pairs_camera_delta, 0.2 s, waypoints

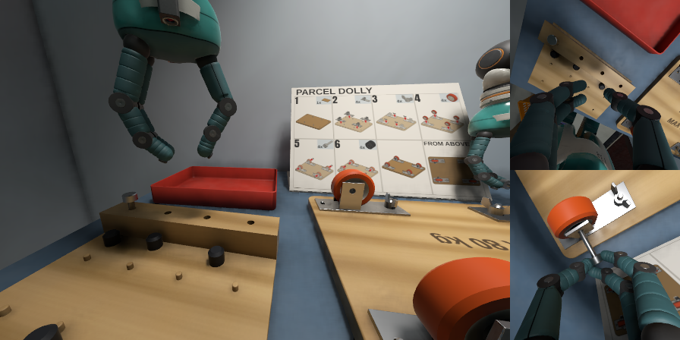R 473 22 321, -6 100 -4, -82 -3 57, 0, tips 0 -11 145, 12 16 146, -12 -3 142. L -79 -28 191, 0 97 26, 94 -9 34, 24, tips 0 21 146, 12 -20 146, -12 -20 146. Base. Camera 159, 0 -97 -25

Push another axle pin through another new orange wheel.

R: position x=-3 y=+5 z=-20 rotation rx=-0.5 ry=-0.5 rz=-0.1 thumb thumb_x=+0 thumb_y=+15 thumb_z=-7 index index_x=+0 index_y=-22 index_z=-11 middle middle_x=+0 middle_y=-4 middle_z=-3 | L: rotation rx=+0.6 ry=+0.1 rz=-0.2 thumb thumb_x=+0 thumb_y=+0 thumb_z=-1 index index_x=+0 index_y=-1 index_z=+0 middle middle_x=+0 middle_y=+0 middle_z=+0 | base forward=+0 left=+0 turn_left=+0.0
